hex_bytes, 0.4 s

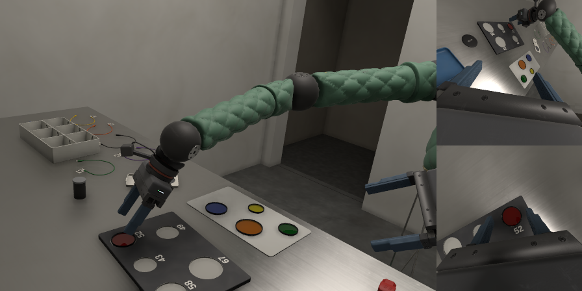R -158 475 741, -50 84 -20, -38 0 93, 69. L 303 330 586, -79 50 36, 15 -41 90, 110. Camera 539, 3 36 93, 100 -9 0

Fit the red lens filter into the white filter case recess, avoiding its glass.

781809974800800800619800800800800800800000
